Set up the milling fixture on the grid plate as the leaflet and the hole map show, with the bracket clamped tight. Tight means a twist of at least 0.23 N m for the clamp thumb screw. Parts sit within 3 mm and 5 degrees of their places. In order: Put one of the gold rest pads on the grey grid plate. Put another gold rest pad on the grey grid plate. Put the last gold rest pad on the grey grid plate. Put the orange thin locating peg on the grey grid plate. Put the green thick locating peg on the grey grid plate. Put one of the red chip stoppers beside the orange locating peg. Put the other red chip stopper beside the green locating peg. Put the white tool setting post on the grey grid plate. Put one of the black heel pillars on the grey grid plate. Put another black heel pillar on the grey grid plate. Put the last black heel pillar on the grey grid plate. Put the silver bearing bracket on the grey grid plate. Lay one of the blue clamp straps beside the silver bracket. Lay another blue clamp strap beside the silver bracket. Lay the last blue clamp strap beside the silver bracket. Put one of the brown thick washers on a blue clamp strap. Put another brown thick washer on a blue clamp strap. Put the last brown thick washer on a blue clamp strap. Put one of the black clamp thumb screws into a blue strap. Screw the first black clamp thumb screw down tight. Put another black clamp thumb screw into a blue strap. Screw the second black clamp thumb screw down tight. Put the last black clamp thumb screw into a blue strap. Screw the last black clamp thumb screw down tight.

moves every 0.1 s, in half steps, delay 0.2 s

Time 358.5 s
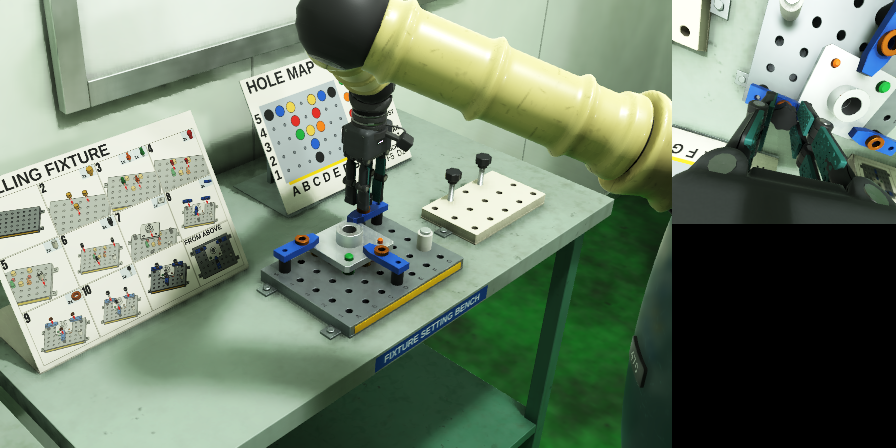C532 R523704602500600500429500430029e507587498

hold
hold
R500500500500500500500
hold
hold
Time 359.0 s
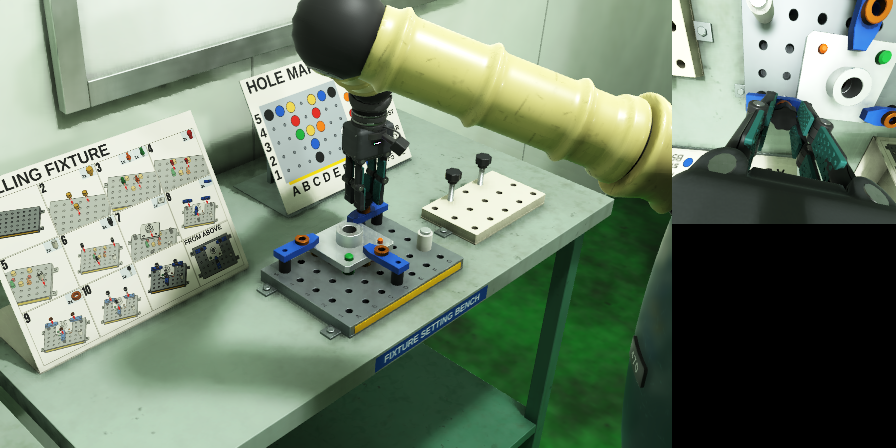C532 R523704602500600500417500444029e507588497

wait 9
R500498500500502500515
R501498502500498500508
R501498502502462499500
R500498500502420499500e509476510
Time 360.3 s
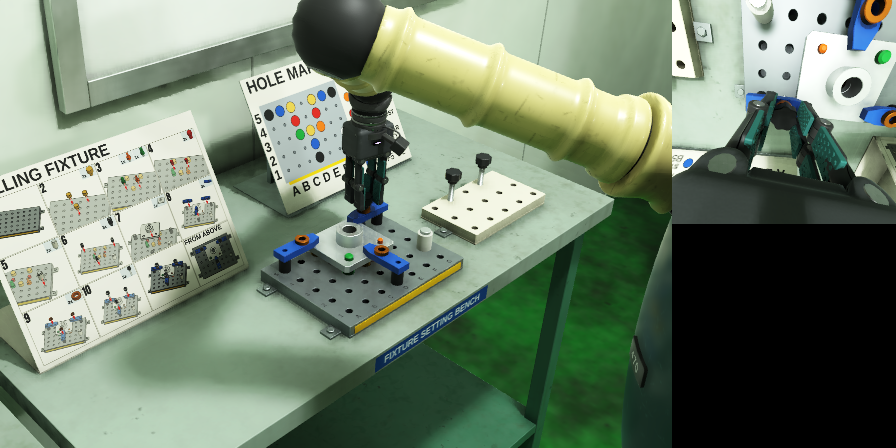C532 R523704602500600500417500444033e507589498

R499498498500398500500
R501500498500394500500e516468518
R500500500500394500500
R501500498501396498500e518468518
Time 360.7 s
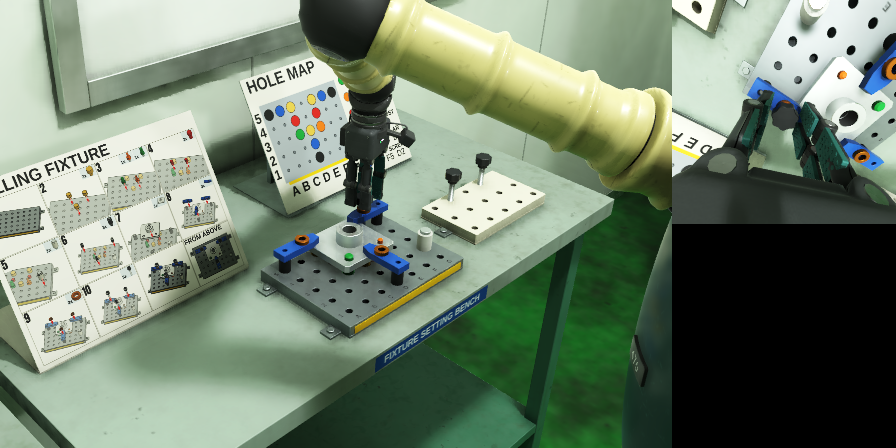C532 R523704602500600500462500407037e509584500

R499496498502394499500e518464520
R501498498500392500500
R500498500500390500500e528456531
R500500500500390500500
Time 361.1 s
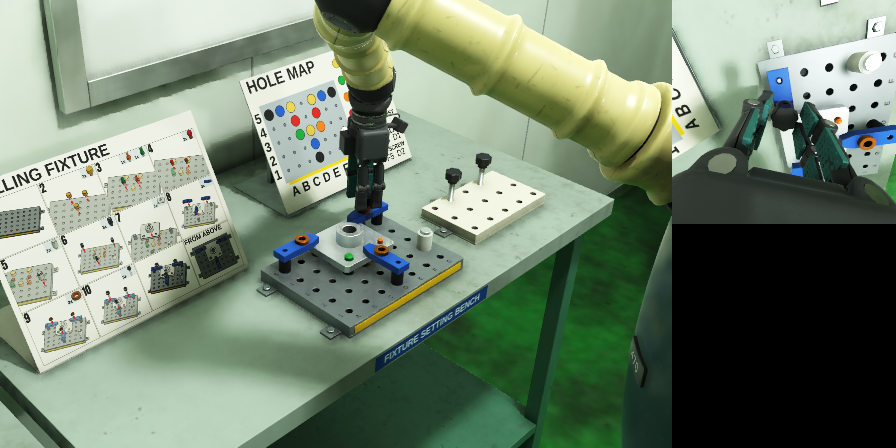C532 R523704602500600500539500408037e512577504

R500500500499388498500e533456534
R500496500502388499500
R501498498502390499500e539454541
R501498498500390500500
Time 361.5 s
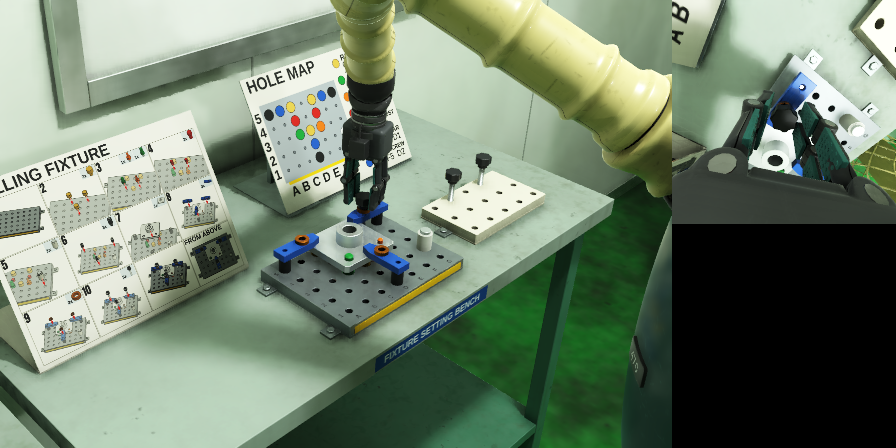C532 R523704602500600500594500467037e519567512

R499498498499390498500e547456549
R500498500500390500500e550458550
R500500500500390500500
R499498498500390500500
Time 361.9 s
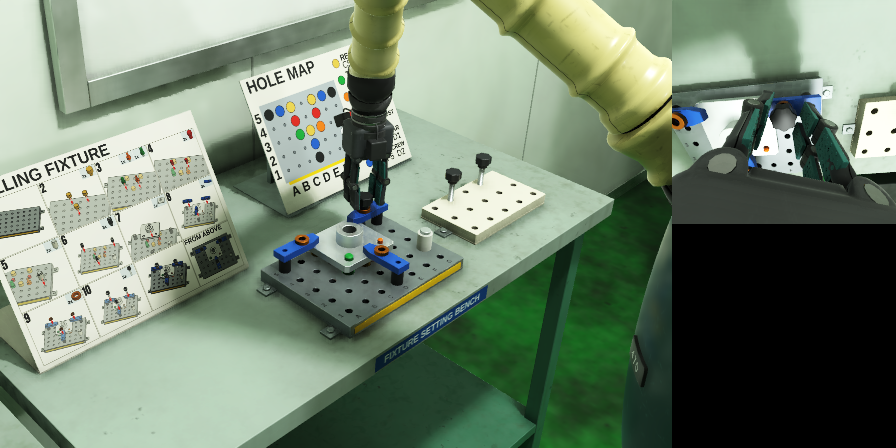C532 R523704602500600500588500547037e529556522

R502498499502390499500
R502498499502392499500e557472554
R499498498500390500500
R499498498500392500463e557482552
